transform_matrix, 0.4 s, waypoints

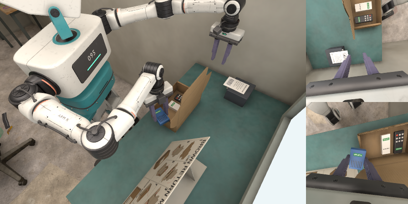R 427 -21 121, 10 -9 -99, 64 77 -1, 51. L 620 310 227, 0 0 -100, -95 32 0, 44. Base. Camera 590 -420 826, -25 53 -81, 94 34 -7
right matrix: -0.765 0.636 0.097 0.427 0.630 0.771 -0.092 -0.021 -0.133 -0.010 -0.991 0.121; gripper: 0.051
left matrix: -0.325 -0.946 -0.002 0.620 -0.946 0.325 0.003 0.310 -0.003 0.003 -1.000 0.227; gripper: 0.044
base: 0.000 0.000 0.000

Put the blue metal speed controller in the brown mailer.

right matrix: -0.936 0.328 0.125 0.451 0.325 0.945 -0.044 0.053 -0.133 -0.001 -0.991 0.079; gripper: 0.041
left matrix: -0.325 -0.946 -0.002 0.620 -0.946 0.325 0.002 0.310 -0.002 0.002 -1.000 0.227
